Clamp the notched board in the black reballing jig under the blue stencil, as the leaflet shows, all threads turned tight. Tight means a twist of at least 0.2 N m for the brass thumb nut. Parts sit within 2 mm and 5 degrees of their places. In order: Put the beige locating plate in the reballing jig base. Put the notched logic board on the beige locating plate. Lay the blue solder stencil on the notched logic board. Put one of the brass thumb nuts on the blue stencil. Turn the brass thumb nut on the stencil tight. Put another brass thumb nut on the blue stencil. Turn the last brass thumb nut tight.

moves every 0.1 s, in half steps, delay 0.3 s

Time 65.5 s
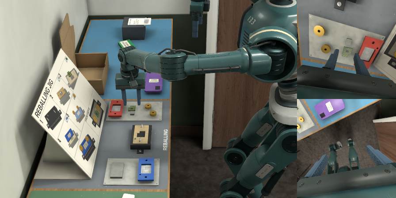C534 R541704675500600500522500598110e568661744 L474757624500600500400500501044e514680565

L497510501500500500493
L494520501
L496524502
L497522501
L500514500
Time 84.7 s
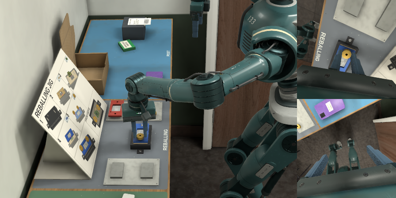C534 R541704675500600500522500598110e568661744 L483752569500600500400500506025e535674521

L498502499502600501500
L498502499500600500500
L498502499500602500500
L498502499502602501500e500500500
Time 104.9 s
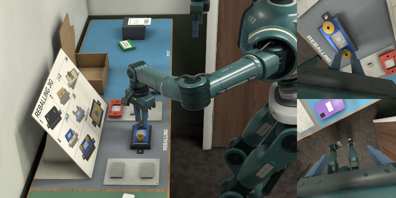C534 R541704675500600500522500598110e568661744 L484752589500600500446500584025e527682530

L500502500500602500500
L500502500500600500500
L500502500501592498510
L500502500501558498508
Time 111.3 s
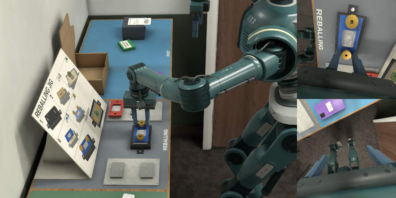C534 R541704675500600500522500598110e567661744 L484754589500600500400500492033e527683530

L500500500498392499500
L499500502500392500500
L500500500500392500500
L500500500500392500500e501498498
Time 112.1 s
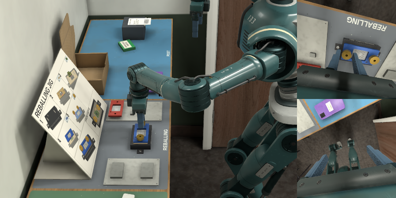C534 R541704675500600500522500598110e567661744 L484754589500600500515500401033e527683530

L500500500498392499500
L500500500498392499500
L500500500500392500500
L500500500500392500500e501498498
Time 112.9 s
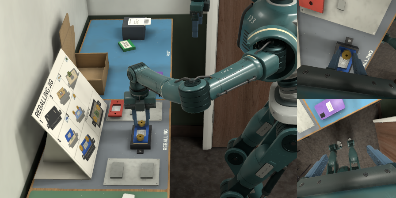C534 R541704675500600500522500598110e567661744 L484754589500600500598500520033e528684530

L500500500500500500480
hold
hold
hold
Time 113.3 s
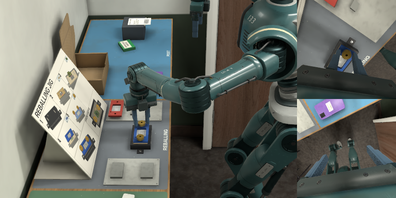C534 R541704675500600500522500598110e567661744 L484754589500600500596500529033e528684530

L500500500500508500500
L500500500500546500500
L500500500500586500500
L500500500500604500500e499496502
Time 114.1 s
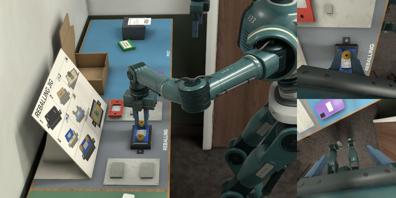C534 R541704675500600500522500598110e567661744 L484754589500600500590500456026e527683530

Re503500499 L499500502502608501500
L499500502502608501500
L499500502502608501500
L499500502502608501500
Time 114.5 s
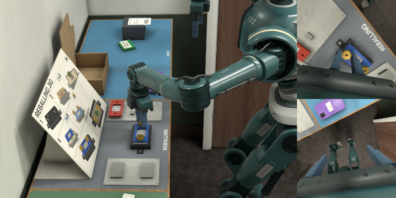C534 R541704675500600500522500598110e568661744 L484754589500600500529500404026e527682530

L499500502502608501500
L499500502503608499500
L499500502503608499500
L499500502502608501500
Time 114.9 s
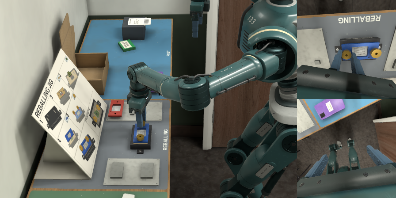C534 R541704675500600500522500598110e568661744 L484754589500600500449500414026e527682530

L499500502502608501500
L499500502500608500500e500496500
L499500502500608500500
L499498502503608499500
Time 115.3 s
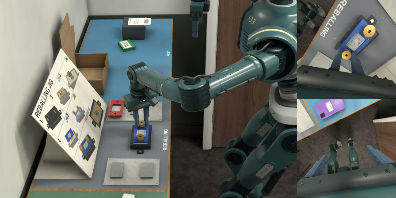C534 R541704675500600500522500598110e568661744 L484754589500600500402500478026e527683530

L499498502503608499500
L499498502502608501500e500496500
L499498502500608500500
L500500500500610500500
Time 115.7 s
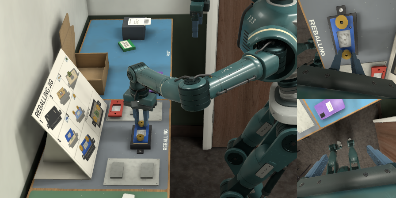C534 R541704675500600500522500598110e568660744 L484754589500600500417500556026e527683530

L499500502502610501500
Re501500498 L499500502502610501500e500494500
L500500500500602500500
L500500500500564500500
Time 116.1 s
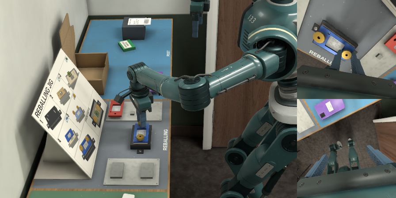C534 R541704675500600500522500598110e568660744 L484754589500600500484500599027e527682530

hold
hold
L500500500500502500500
hold
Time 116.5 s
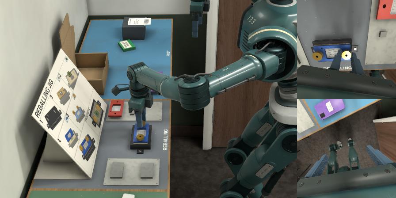C534 R541704675500600500522500598110e568660744 L484754589500600500532500595026e527682530

L500500500500502500510
L500500500500502500509
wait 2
L500494500500500500509
L502470501
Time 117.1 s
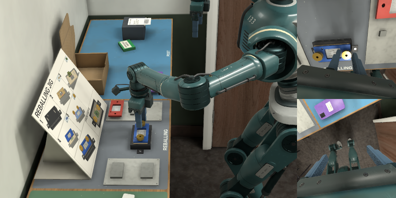C534 R541704675500600500522500598110e568660744 L484754589500600500533500594035e527682530

L504442501500500500514
L513424502
L527420506500500500511
L542428513
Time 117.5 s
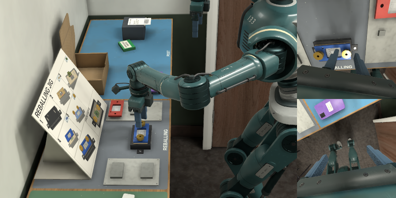C534 R541704675500600500522500598110e568660744 L484749589500600500533500594048e528679529

L550438515500500500508
L549452513
L541464511e507482493
L524480507e504486498
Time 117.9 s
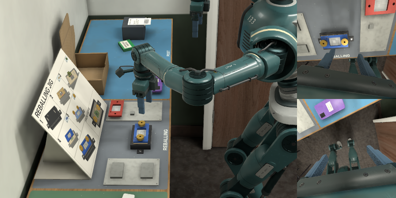C534 R541704675500600500522500598110e568660744 L491733591499600501533500594068e530674526

hold
hold
hold
hold
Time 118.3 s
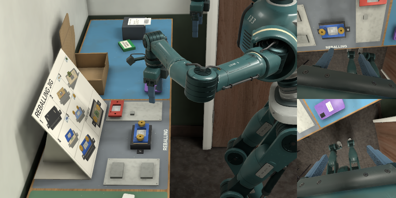C534 R541704675500600500522500598110e568660744 L499726593499600501533500594071e531671526

hold
hold
hold
hold
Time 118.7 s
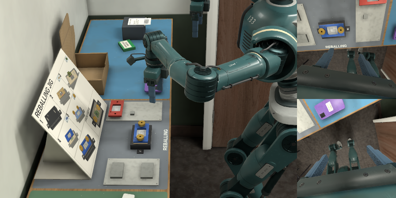C534 R541704675500600500522500598110e568660744 L498726593500600501533500594071e531671526

hold
hold
hold
hold
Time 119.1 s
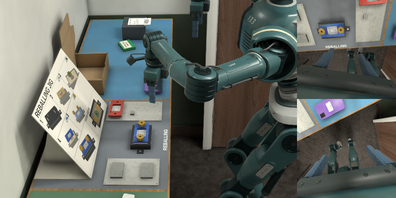C534 R541704675500600500522500598110e568660744 L498726593500600501533500594071e531671526

hold
hold
hold
hold
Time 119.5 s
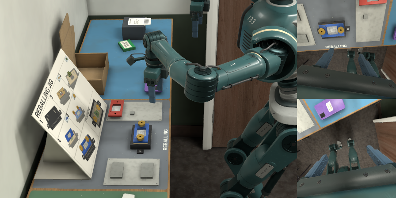C534 R541704675500600500522500598110e568660744 L498726593500600501533500594071e531671526

done
